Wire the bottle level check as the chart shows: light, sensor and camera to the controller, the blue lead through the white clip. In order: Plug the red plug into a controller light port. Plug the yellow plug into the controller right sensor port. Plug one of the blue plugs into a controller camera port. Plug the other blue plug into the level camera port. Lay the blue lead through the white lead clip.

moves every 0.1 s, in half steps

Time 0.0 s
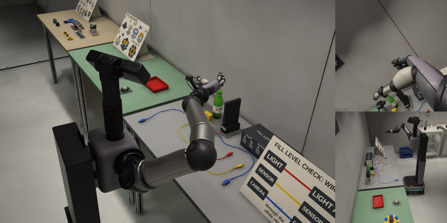C533 R547665569491497600599492509080t513490603i518589604m503590605r489590602e529670450

R498500501
E491499
E469498
E437496
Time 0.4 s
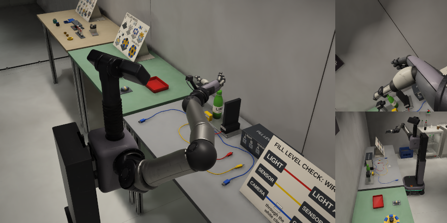C533 R547665569491497600599492509080t513490603i518589604m503590605r489590602e529670450

E404495
E378493
R497498503 E361492
E357492
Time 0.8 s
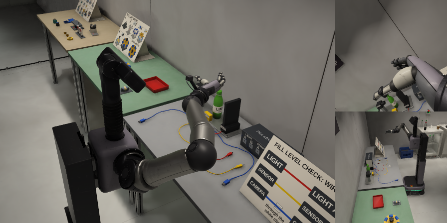C533 R547665569491497600599492509080t513490603i518589604m503590605r489590602e529670450

E366492
E388494
E419495
hold
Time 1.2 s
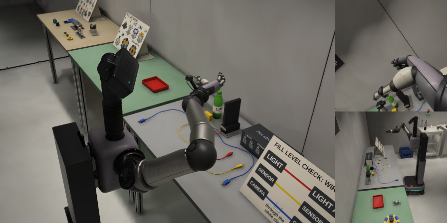C533 R547665569491497600599492509080t513490603i518589604m503590605r489590602e529670450

hold
hold
hold
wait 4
Ri499500500m500492500r500497501
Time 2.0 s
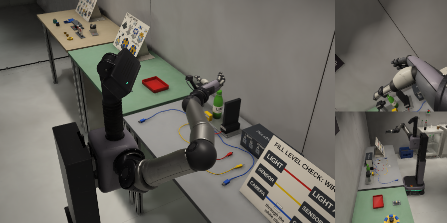C533 R547665569491497600599492509080t513490603i518589604m503590605r489590602e529670450

Ri497500500m500471494r500480499
Ri496500500m501454476r501451484
Ri496500500m502459464r502450462
Rm502478468r502469458
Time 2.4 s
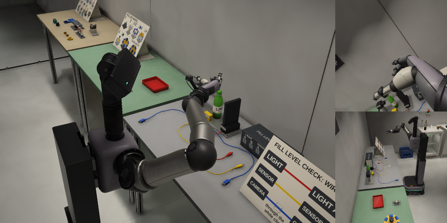C533 R547665569491497600599492509064t513490603i514589604m504543583r490542586e529670450

hold
Rm500497493r500500488
Rm500500495r500500495
Rm500500497r500500497 B501501501
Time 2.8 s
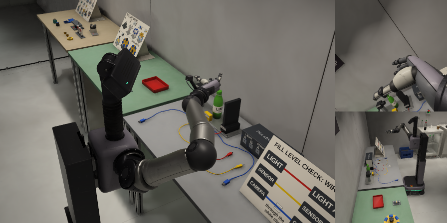C533 R547665569491497600599492509060t513489603i513589604m505536564r491534557e529670450

B504507505
B509516512
B514527520
B519536528
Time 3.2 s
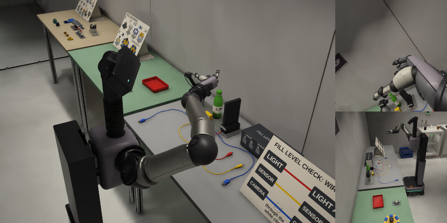C533 R544665579487497599599492512060t513489603i513589604m505536563r491533555e531669461

B523544533
B526550537
B528555541
B529557543
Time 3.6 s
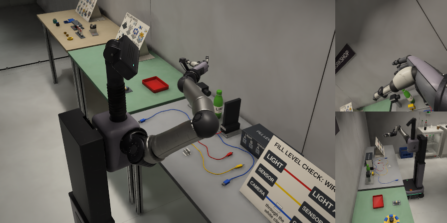C533 R536665615476497597597492523060t513489603i513589604m505536563r491533555e536669495

B529557543
B529555541
B527551539
B524545535
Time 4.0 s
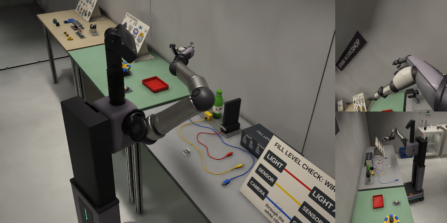C533 R521666653464497593593492535060t513489603i513589604m505536563r491533555e537670533

B520538529
B515529522
B510520515
B505510507
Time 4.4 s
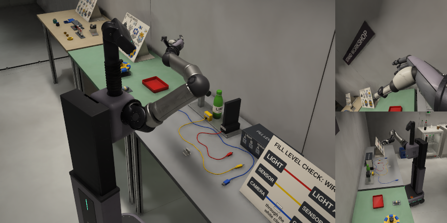C533 R511666673458497591591492542060t513489603i513589604m505536563r491533555e535670555

hold
hold
hold
hold
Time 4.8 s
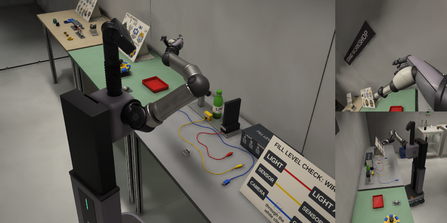C533 R511665673457497590590492542060t513489603i513589604m505536563r491533555e535670556

hold
R497500503
hold
hold
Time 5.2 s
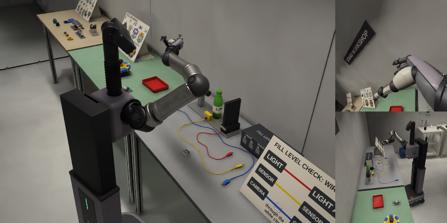C533 R510665674457497590590492542060t513489603i513589604m505536563r491533555e535670556

hold
hold
R506506501500502502500
R536526503496512507500
R590562503492528515500
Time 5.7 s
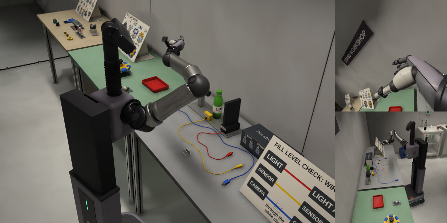C533 R512667674459497591591493541060t513489603i513589604m505536563r491533555e535670556

R649614497484546525500e535552500
R701676478476566533500e548578495
R733740445466582539500e552598490
R738796399456596539500e550612481
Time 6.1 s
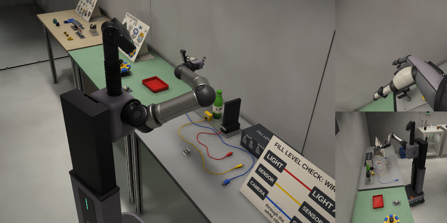C533 R542691672489503599599512510060t513489603i513589604m505536563r491533555e542681555

R718834345444604536500e542618471
R675846293433604531500e532622462
R625832254426598525500e519612457
R573794238425588519500e507602452
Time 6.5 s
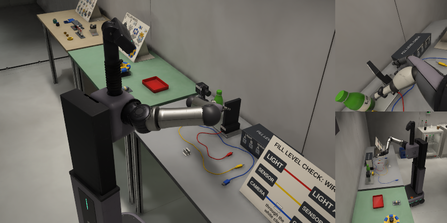C533 R577752638543542580581521445060t513489603i513589604m505536563r491533555e548700550

R530738248429574514500e500580451
R503676283438558508500e496564458
R489614339453540505500
R490564403
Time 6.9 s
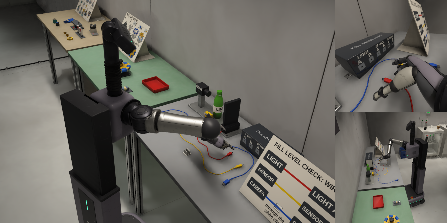C533 R580781604560565547559503419060t513489603i513589604m505536563r491533555e547711543

R493528453485512501500
hold
hold
hold
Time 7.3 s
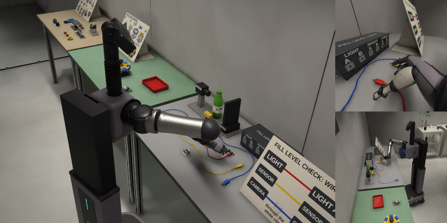C533 R579783600562567542556500417060t513489603i513589604m505536563r491533555e547713542

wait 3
R497498503
hold
hold
R498498501
hold
hold
R500500502t500505501i500491501
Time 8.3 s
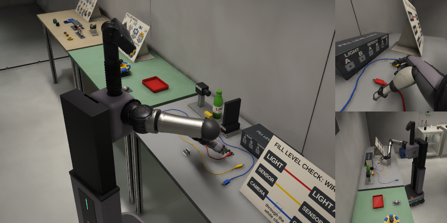C533 R579783600562567542556500417060t513489603i513589604m505536563r491533555e547713542

R501504502t500512501i500484501
R503510505t500513501i500485501
R505512505t500512500i500487500
R507516506t500512500i500487500
